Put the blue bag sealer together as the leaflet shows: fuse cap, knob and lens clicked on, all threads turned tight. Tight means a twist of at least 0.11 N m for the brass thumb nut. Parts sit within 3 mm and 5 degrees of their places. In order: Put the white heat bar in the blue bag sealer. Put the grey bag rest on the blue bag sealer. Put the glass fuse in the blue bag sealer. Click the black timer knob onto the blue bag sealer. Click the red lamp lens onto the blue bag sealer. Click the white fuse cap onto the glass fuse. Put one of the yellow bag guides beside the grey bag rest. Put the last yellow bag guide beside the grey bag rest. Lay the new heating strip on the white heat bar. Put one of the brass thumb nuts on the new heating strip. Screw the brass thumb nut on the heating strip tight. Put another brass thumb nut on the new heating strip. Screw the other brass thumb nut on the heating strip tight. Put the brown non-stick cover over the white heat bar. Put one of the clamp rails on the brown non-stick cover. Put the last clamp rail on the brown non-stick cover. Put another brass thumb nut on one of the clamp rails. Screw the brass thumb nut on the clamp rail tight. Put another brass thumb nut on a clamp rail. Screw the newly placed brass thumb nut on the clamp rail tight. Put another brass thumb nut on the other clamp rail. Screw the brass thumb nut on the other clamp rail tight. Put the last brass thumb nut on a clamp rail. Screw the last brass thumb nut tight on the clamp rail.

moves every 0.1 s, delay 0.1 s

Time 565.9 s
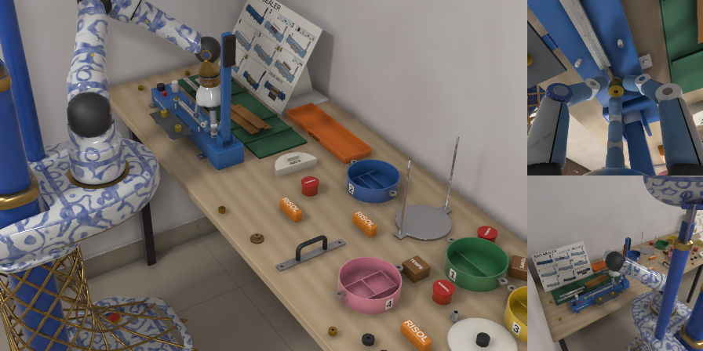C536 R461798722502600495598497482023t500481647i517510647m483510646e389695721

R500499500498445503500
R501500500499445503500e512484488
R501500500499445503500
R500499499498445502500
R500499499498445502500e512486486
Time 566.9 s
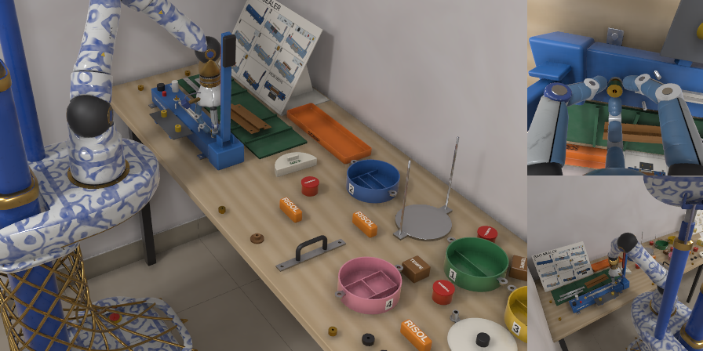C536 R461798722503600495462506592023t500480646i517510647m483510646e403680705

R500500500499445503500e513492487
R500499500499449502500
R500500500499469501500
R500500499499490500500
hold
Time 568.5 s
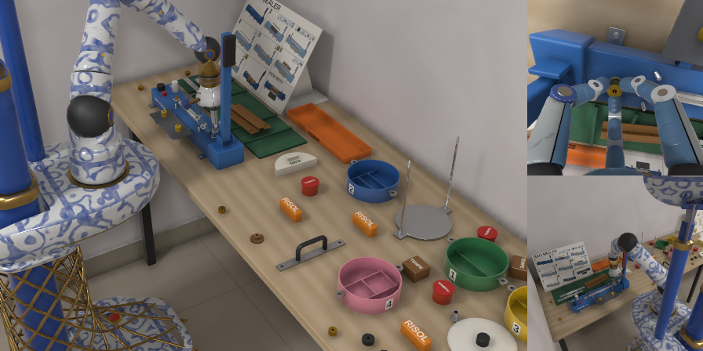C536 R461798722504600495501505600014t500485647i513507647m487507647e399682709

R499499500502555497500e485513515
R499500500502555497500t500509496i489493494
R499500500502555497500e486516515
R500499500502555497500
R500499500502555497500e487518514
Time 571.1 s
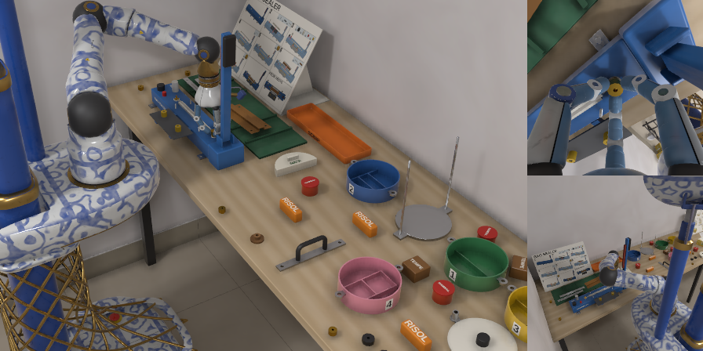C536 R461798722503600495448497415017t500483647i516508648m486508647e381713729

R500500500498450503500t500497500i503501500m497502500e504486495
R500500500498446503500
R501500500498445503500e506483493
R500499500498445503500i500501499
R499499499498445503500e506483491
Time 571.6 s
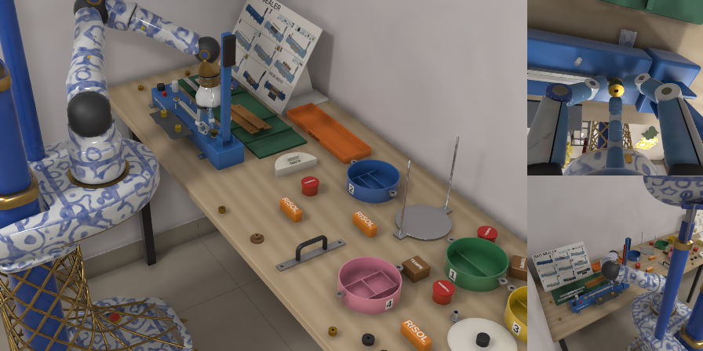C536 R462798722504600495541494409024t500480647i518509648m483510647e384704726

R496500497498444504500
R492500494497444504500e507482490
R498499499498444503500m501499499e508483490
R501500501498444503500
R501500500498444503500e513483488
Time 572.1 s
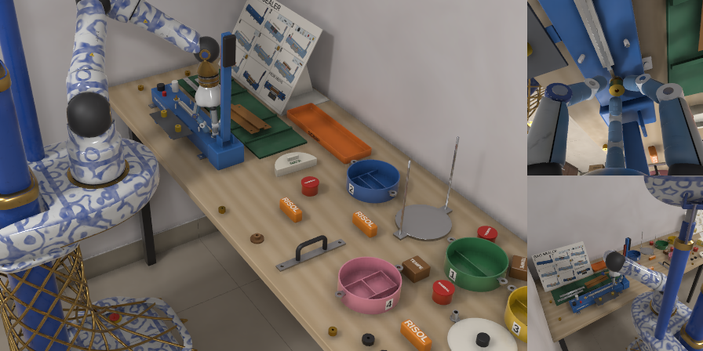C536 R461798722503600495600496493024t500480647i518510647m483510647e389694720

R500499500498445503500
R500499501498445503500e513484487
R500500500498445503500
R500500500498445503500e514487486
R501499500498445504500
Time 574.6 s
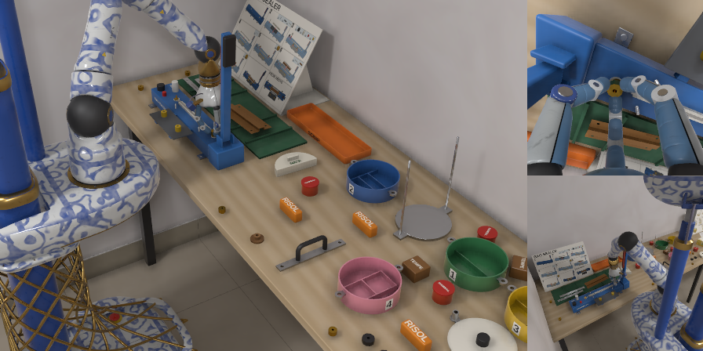C536 R461798722503600494480506598014t500485647i513508646m487508646e400682708

R499499500502554497500
R500499500502555497500i491494495e484515515
R500500500501555497500
R499500500501555496500
R499500500502555496500e486516514
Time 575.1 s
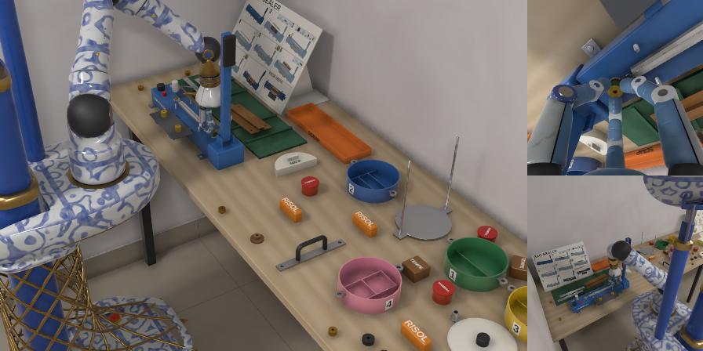C536 R461798722503600494576502565014t500485647i513508646m486508646e392690716

R499499500502555497500
R500499500502555497500e489518513
R500500500502555497500
R500500500501555496500t500508496i490492494m511492493
R500499500501555496500e489519511
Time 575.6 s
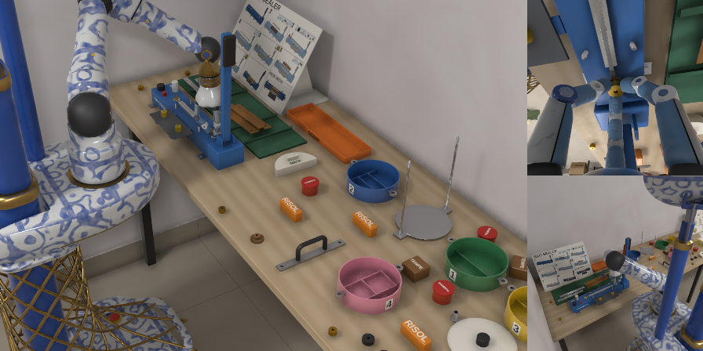C536 R461798722502600494593496465014t500486646i513508647m487509646e386699723

R500499500502555497500
R500500500502555497500e493519509
R500500500502555497500
R500499500502555496500e493518507
R500499499502555497500
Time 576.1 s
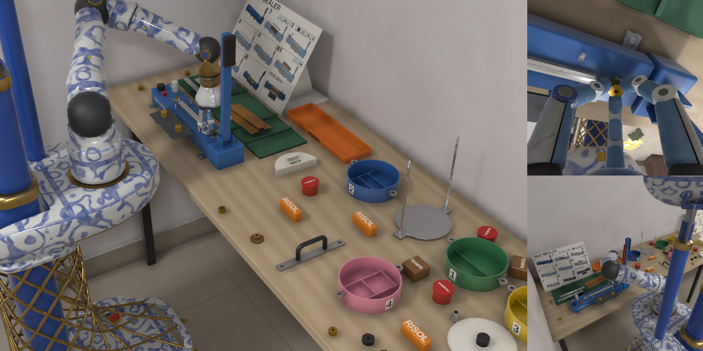C536 R461798722502600495514494401014t500486646i514508647m487508646e382709728

R500500499501555497500i488493494m510494495e495518507
R500500499501551497500
R500499499501532498500
hold
hold
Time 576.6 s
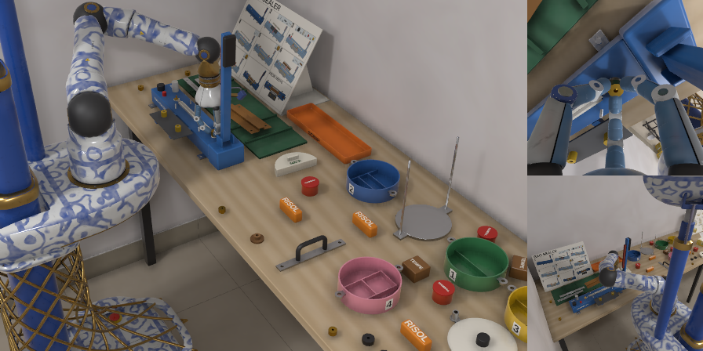C536 R461798722503600495437498422014t500485646i514507647m488507646e381715730

hold
Rt500505498i493497497m505497498
R499499499500497500500t500501500i499500500m501500500
R499499499499488501500t500499500i501500500m499500500
R500499499499476501500t500499500i501501500m499501500e502495498
R500499500499462502500t500498499i502501499m498502499
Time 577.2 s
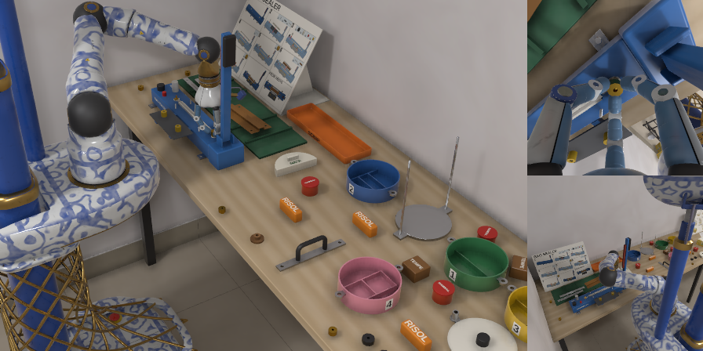C536 R461798722503600494448497415017t500483647i515508647m486507646e381714730

R500499500498450503500t500498499i503501499m498502499e503487495
R500500500498446503500
R500500500498445503500t500499500i502501500m499500500e505483493
R500499500499445503500t500499500i500501500m499500501
R500499500499445503500m499501501e506483492
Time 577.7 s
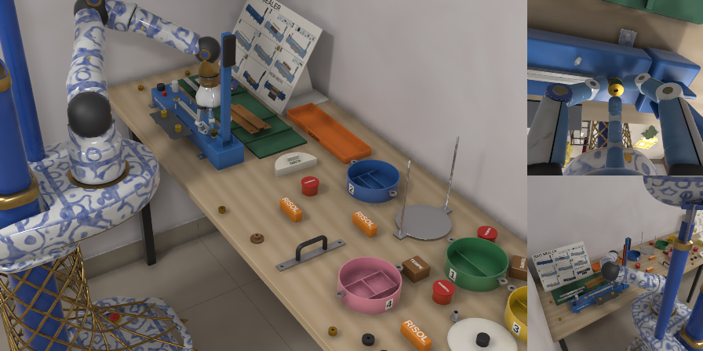C536 R461798722503600494541494409022t500481646i518509647m484509645e384704726

R500500500498444502500
R500500500498445502500
R501499499498445503500e510482490
R501499500498445503500
R500500500498445503500e511483488
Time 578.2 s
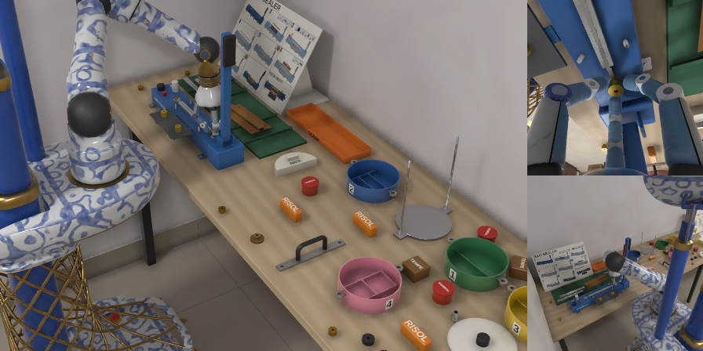C536 R461798722503600495600496493023t500480646i518510647m483510646e389694720

R500500500498445503500
R500499500498445503500e513484487
R500499500498445503500
R500500500498445504500e514486486
R500500500498445504500
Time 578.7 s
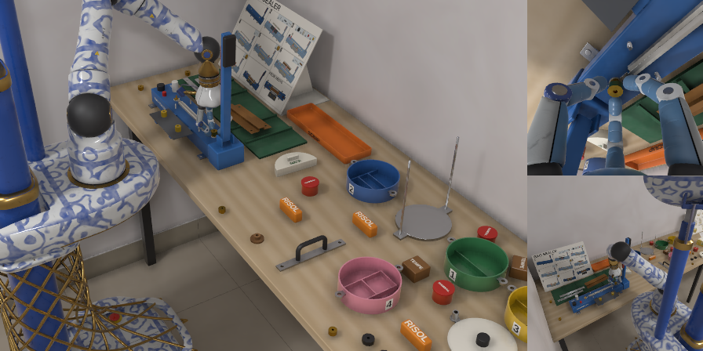C536 R461798722503600495554503584023t500480646i518510647m483510646e396685713

R500499500499445503500e514487486
R500499500499445503500
R500500500498445503500
R501500500498446503500e513492487
R500500500498445503500
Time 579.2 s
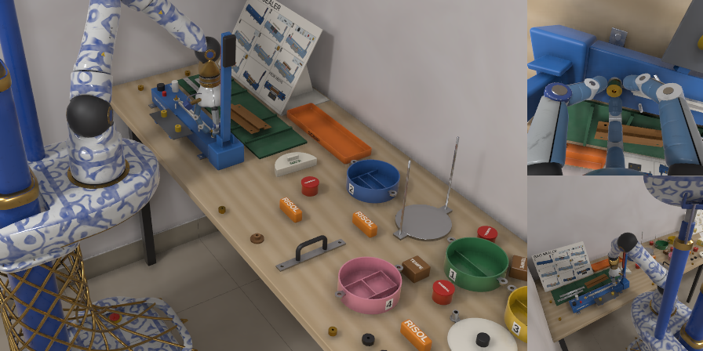C536 R461798722503600495452506588023t500480646i518510647m483510646e404679705

R499500500499449503500
R500500500499469502500e507496494
hold
R499500500500499500500
hold
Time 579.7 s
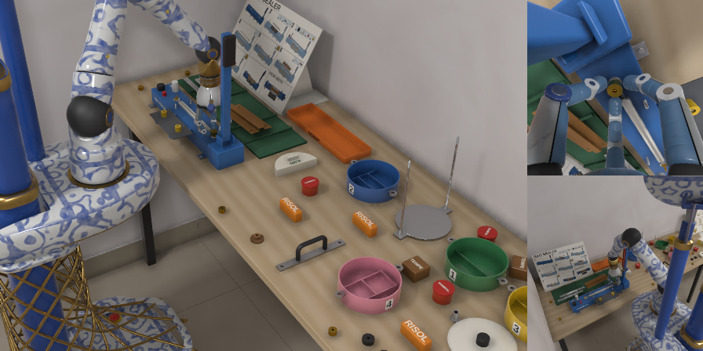C536 R461798723502600494411505545023t500480646i518510647m483510646e407677702

hold
Rt500502500i497499500m501499500
R500500500500503500500t500504500i496498500m503498500
R500500500500512499500t500504500i496498500
R500500500501523498500t500504500i496498500m503498500
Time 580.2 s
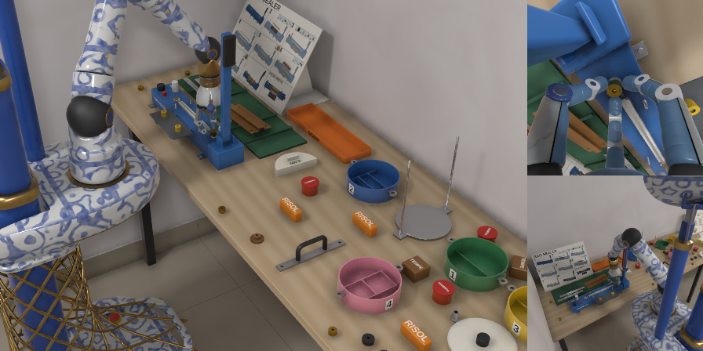C536 R461798722502600495413505549019t500483646i515509647m485509646e407677702

R500500500501538498500t500499500i496498500m503498500e490506510
R500500500501550498500t500501499i498499499m501499499
R500500500501554497500t500505498i495497497m505497497e485510515
R500500500502555496500t500509496i491496495m508495495
R500500500502555496500t500509496i489495494m510493495e485512515
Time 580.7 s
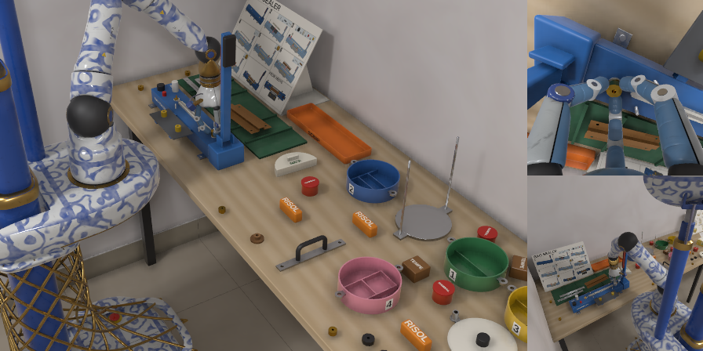C536 R461798722503600495479506598015t500484646i514507647m487509646e400682709

R500500500501555497500
R500500500501555497500e486515516
R500500499502555497500i489496495
R500500499502555497500m509492494e487517514
R500500499501555497500
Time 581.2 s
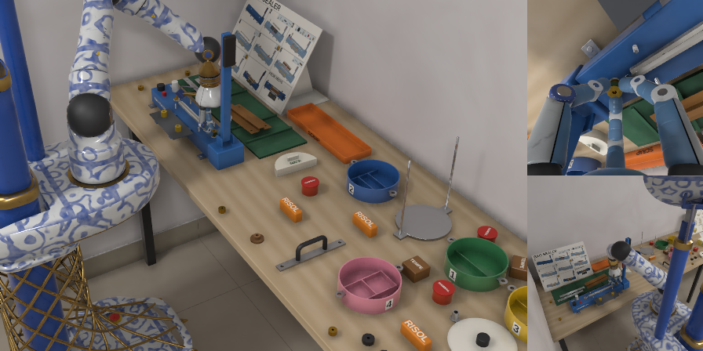C536 R461798722503600495576502565014t500485646i513507646m487509646e392690717

R500500500501555497500
R500500499502555497500e489518513
R500500499502555497500
R499500499501555497500e490519511
R499499499501555497500
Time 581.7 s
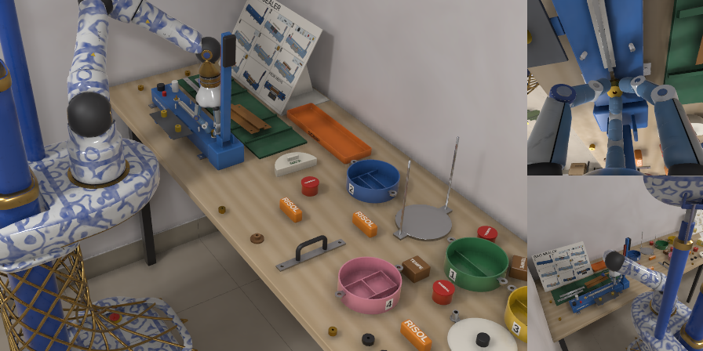C536 R461798722502600495593496465014t500486645i513507646m487509646e386700724

R499500499501555497500e491518509
R499500499501555497500t500506498i488496494m510491494
R499500499501555497500e494517508
R499500499502555497500
R498500499502555497500e494517507
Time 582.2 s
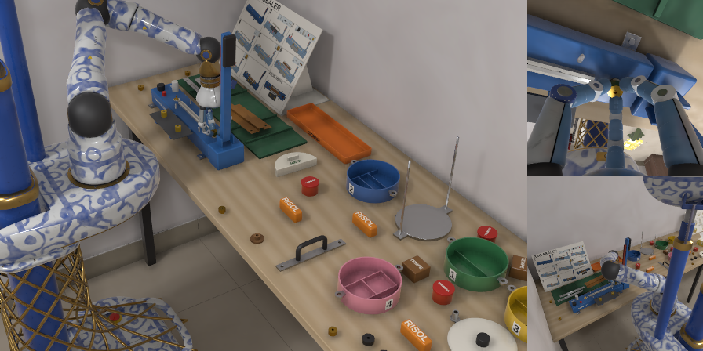C536 R461799722502600494514494401014t500485646i513507647m487509646e383710728

R498500500501555497500
R498500500501551498500e495516505
R499500500501532499500
R499500500500511500500m508491495
hold
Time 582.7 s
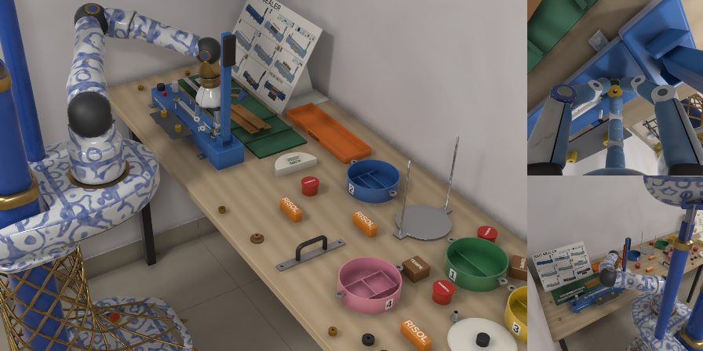C536 R461799722502600495437497422014t500485646i513507647m488508646e381716731

Ri487497494
Rt500505498i490498495m506494496
R499499500t500502500i497499499m502498499
R499498500500497500500t500499500i501500500m499500500
R499499500500487501500t500499500m499501500
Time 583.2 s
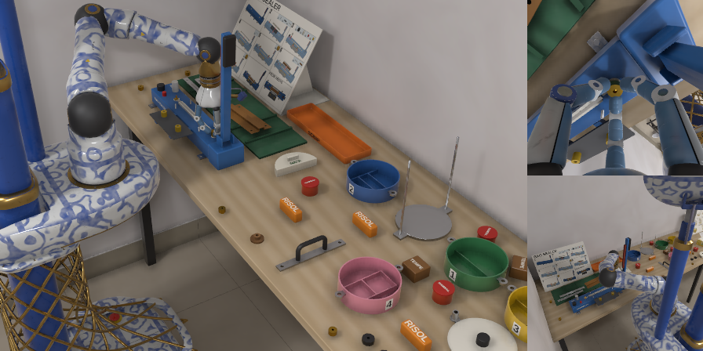C536 R461798722502600495438498422016t500484647i515508647m487509646e381716730

R499499500499476501500t500498500i501501500m498501500
R499499500498462502500t500498499i501501499m498501500e501491497
R499500500498451503500t500498499i502501499
R501500500499447503500e505484494
R501500500499446503500
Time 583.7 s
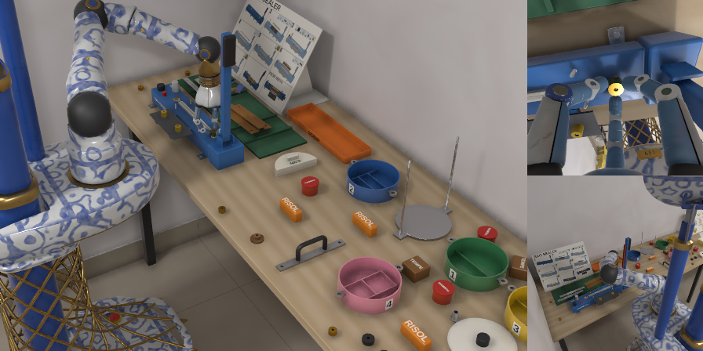C536 R461798722502600495509494401022t500481646i517509646m485510646e383709728

R500499500499446503500e505483493
R500499499499446503500m499500500
R500500499499446503500i500501500e505483492
R500500500499446502500
R500500500498446502500m499500500
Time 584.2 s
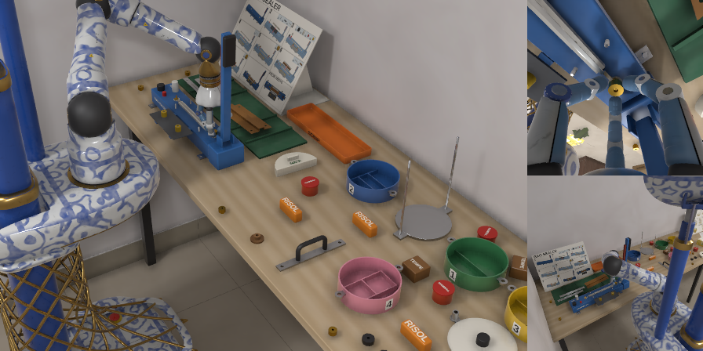C536 R461798722502600495591496458022t500481646i517510646m484510646e386700724

R500499500498446503500e509483489
R500499500499446503500
R500500500499446503500e511483488
R501499500498446503500
R500499501498446503500e512485488
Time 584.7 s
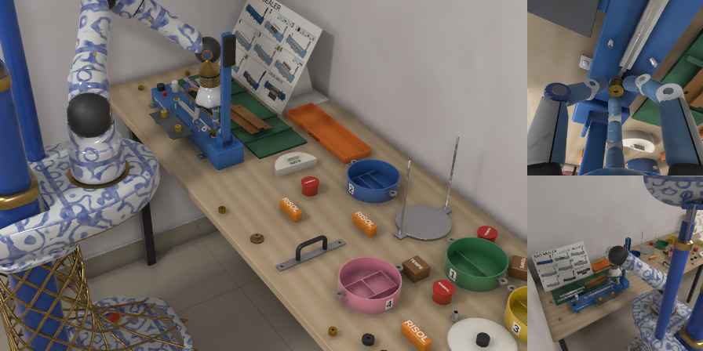C536 R461798722502600495581501558023t500481646i517510646m483510646e392690717

R500500500499446503500
R500500499499446503500e513486486
R500499500499446503500
R500499501498446503500
R500499500498446503500e513490488
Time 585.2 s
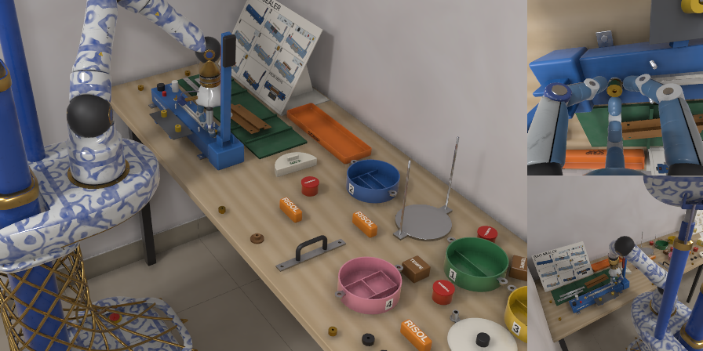C536 R461798722502600495490505599023t500481646i517510646m483510646e400682709

R500500500499446503500
R500501500499446503500e513492487
R500501500499451503500
R499500500499470502500
R500500500500490500500
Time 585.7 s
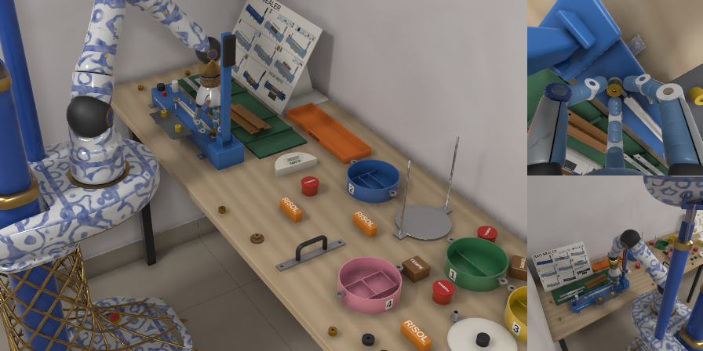C536 R461798723502600495416504554023t500481646i517510646m483510646e407678703

hold
hold
Rt500501500i498499500m502499500
R500500499500503500500t500504500i496498500m504498500
R500500499500512500500
R500500500500523499500t500504500i496497500m504498500
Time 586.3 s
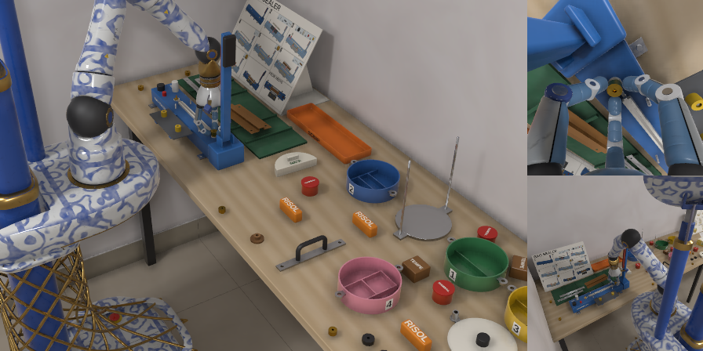C536 R461798722502600495418505557018t500483646i515509646m485508646e406678703

R500500500501537498500t500498500i496497500m501499500e489506511
R500500500501548497500t500504498i494497497m505496497
R500500500501551497500t500509495i488494493m511492493
R500500500502552497500t500514493i485492490m516489490e487510513
R500499499502553497500m515489491
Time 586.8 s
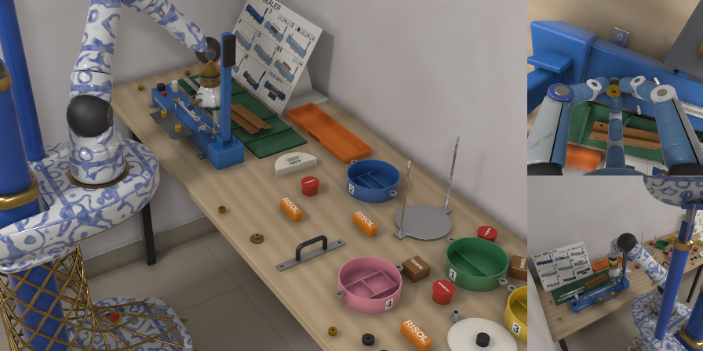C536 R461798723502600495485505599014t500484646i512507646m488508646e400683710

R500499499501552497500e486513514
R500499499501552498500i487492492
R500499499502553498500t500512495e487515514
R499499499502553497500m514488490
R499499499501552497500
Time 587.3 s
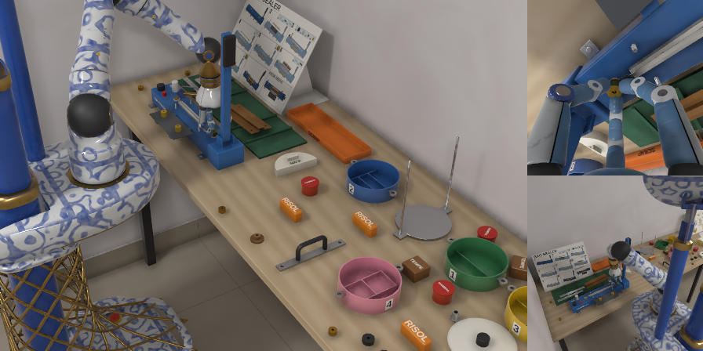C536 R461798722502600496577501564013t500485645i512508646m488509646e392690717

R499499499501552498500e488517513
R499499499501553497500m513486490
R499499500501553497500
R499499500502550498500e491517510
R499500500501539498500i485493491m512484490
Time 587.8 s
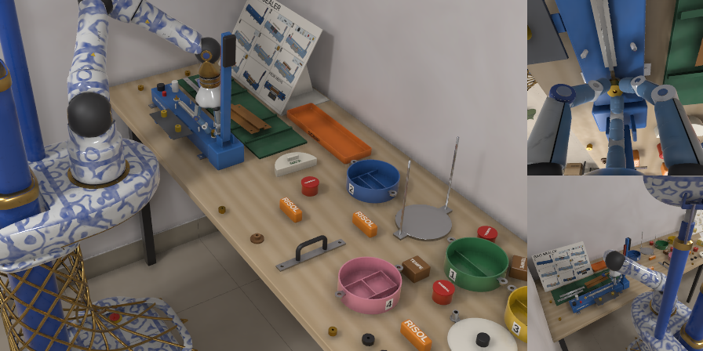C536 R461798722502600495595496469014t500485646i513506646m489510646e387700723

R499500500500528498500t500509496i486496493m509485492
R500500500501524499500i484497492
R500499500501523499500t500510495i482498491m512485491
R499499500500522499500i481499491m512485490e495509505
R499500500500521499500i481500491m512484490
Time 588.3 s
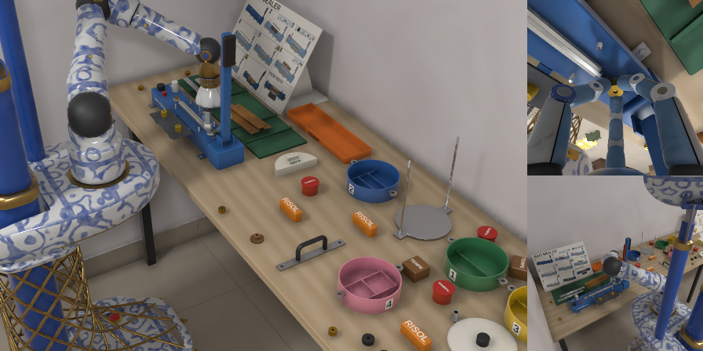C536 R461799722503600495566495425013t500486646i514503646m488509646e384704726

R499500500501516499500i480501491m511483490
R500499500501511499500
R500499500500508499500
R500500500500496500500i479503491m510481490
hold
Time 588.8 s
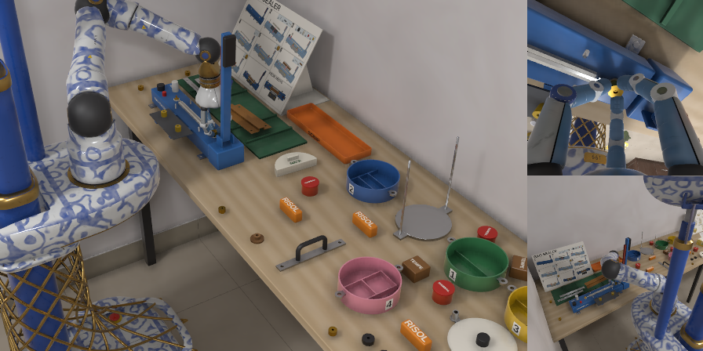C536 R461799722503600495547494412013t500486645i514503646m488510646e384705727

hold
Ri480504491
hold
Rt500505498i491499497m507492496
R499499500500500500500t500501500i500499500m501500500
Rt500499500i501501500m499500500
Rt500498500i501502500m498500500
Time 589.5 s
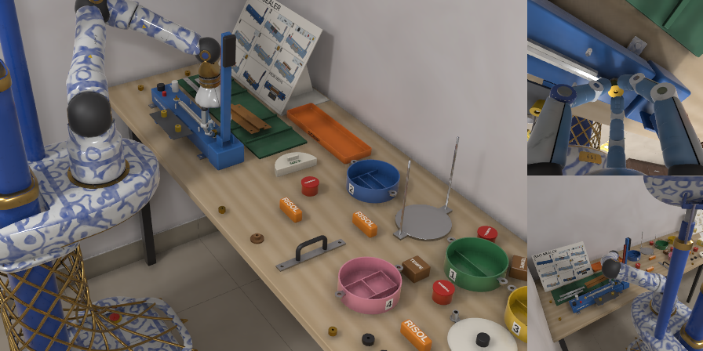C536 R461799722503600495552495415016t500485646i516504646m488511646e384705726

R500495500t500498499m497500499
R500487500500501500500t500497500i501502500m497500500
R497477505500499500500t500495501i504505500m495501500
R492466513500495500500t500495501i504505500e485488491
R485464521500486501500t500496501e480486489
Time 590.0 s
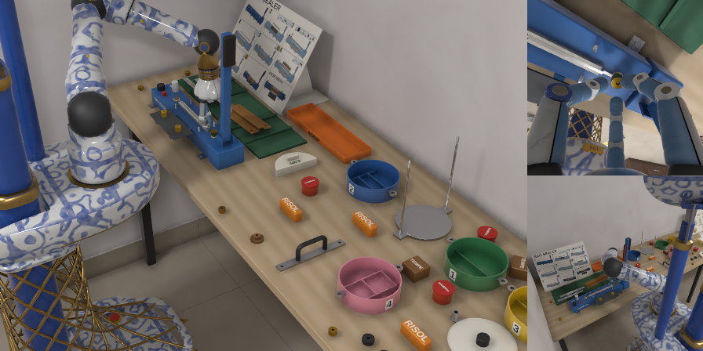C536 R459788725503600496555495416025t500480646i519509646m482512646e380701723

R479472529500474501500i501503500m498500500
R476482534500466501500t500498500
R473490535500462501500t500499500
R472496536500461501500e485492490
R472498537500462501500e488496493
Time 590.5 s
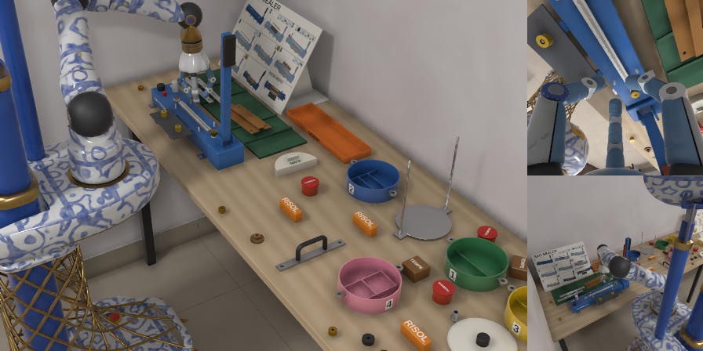C536 R445779743504600498594495465029t500477646i520511646m480512646e370693716

R471500537500462501500e492495493
R471500536501462501500e495495494
R472499536501462501500e497497497
R472500537500462501500e499500500
R473500536500466501500e501502502
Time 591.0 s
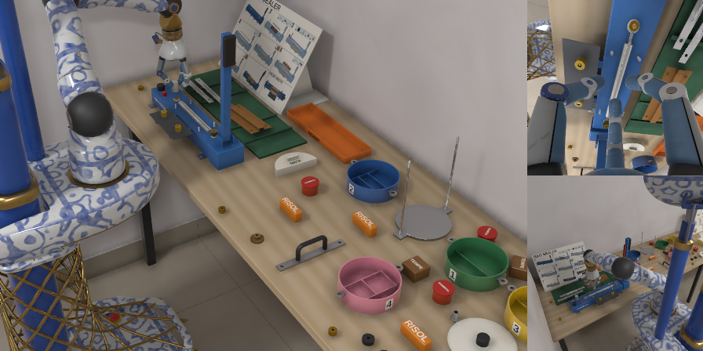C536 R429779764503600500592497538030t500477646i520511646m480512646e367692714

R474500534501472501500e501504503
R479500527501481501500e500505504
R486500518500491501500
R493500510500497501500
hold
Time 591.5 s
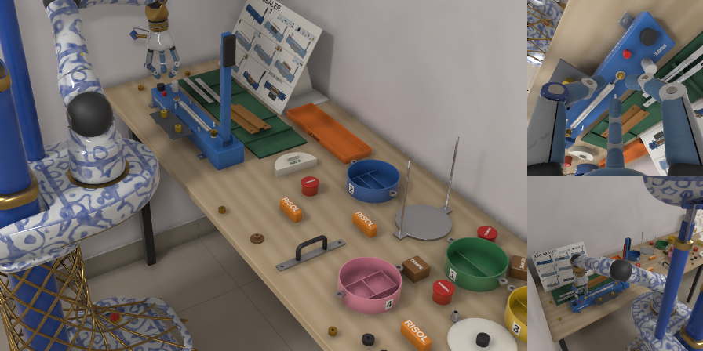C536 R419779777502600501576498565030t500477646i520511646m480512646e367695717

R499499500
hold
hold
B500503500
B500511500
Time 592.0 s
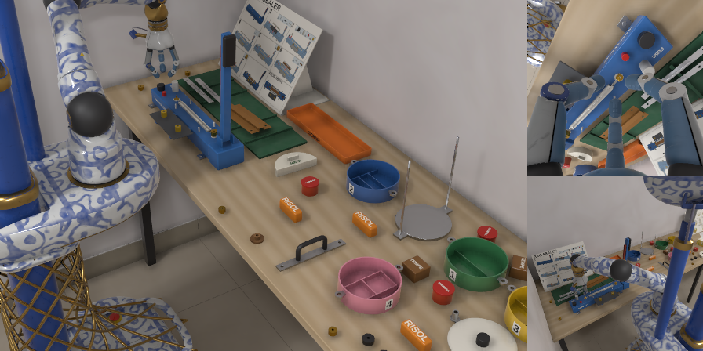C536 R418779777501600501576498564030t500477646i520511646m480512646e367695717

B500520500
B500523500
B500520500
B500511499
hold
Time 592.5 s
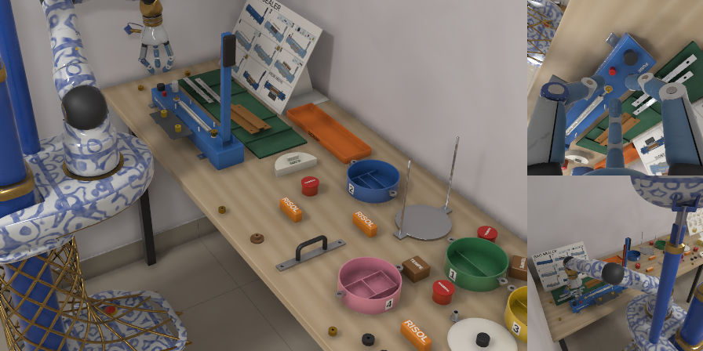C536 R413779786502600501577498564030t500477646i520511646m480512646e362695725

hold
hold
hold
hold
R495500507500498500500
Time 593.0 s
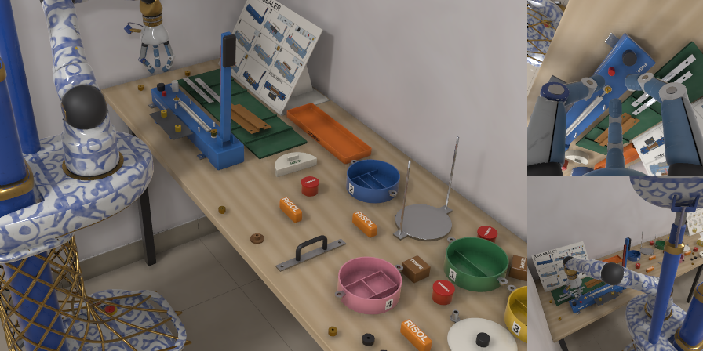C536 R414779786501600501577498564030t500477646i520511646m480512646e362695725

R489500517500493500500
R482501528500481500500
R477502537500469500500
R474507540499462500500e509521516
R475515539500461501500e511526518
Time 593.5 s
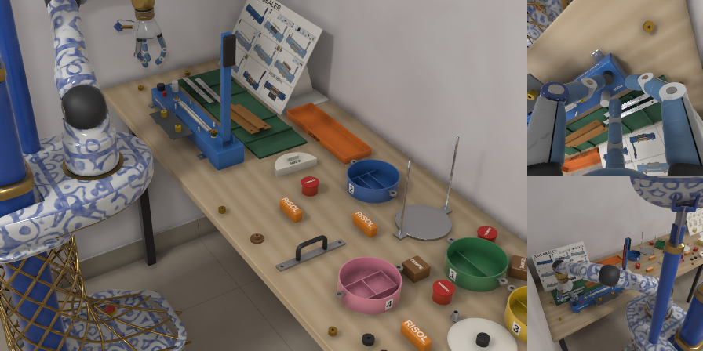C536 R403780802501600500542499591030t500477646i520511646m480512646e365702731

R479526534500461501500e512529518
R484535527500462501500e511531516
R489541519500470501500
R493540512501480500500
R496530507501490500500
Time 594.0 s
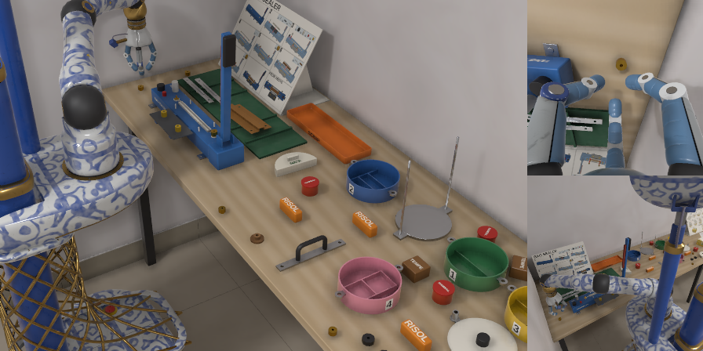C536 R394799815500600499483501599030t500477646i520511646m480512646e371719739

R498518503
R500509501
hold
R500500499
hold
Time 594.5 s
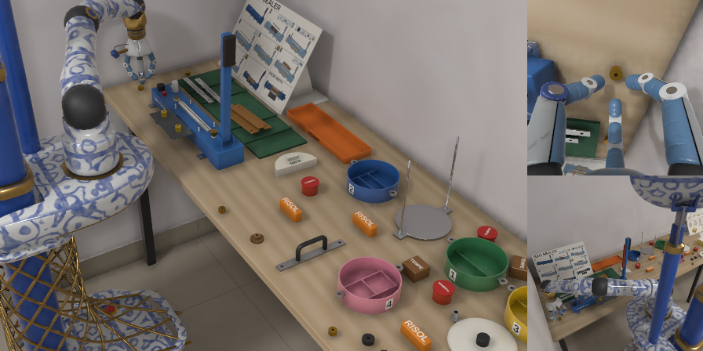C536 R394804816500600500481500598030t500477646i520511646m480512646e371721740

hold
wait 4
R498504499t500501500i499499500m501499500
R497508499t500503499i497498499m503498499
R497512499t500501500i499499500m501499500
R497514499t500503499i496498499m503498499
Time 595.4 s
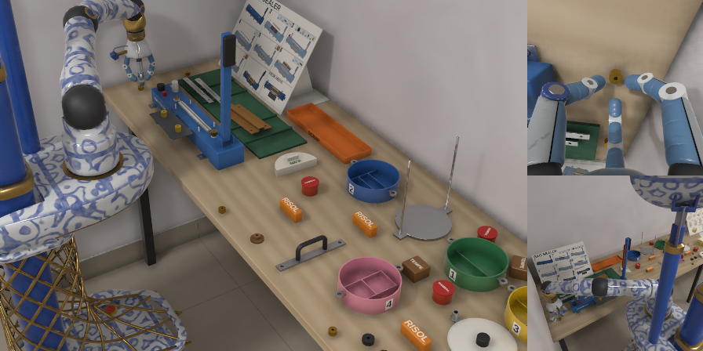C536 R393807815500600500481500598026t500479646i519510646m482511646e370723740

R498512499t500499501i501501501m499501501
R499508499i501501501m499500501
R500504500t500499501m499501501
hold
hold
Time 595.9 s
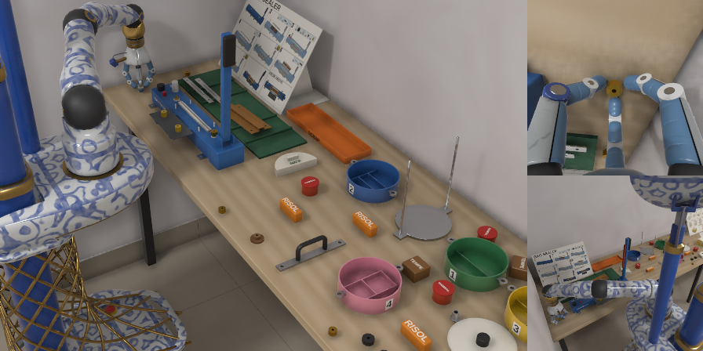C536 R392812815500600500481500598027t500478647i519511647m482511647e370724741

hold
Rt500506500i495497500m504497500
hold
Rt500506500i495497500m505497500
Rt500506500i495497500m505497500
Rt500501499i499499499m501499499
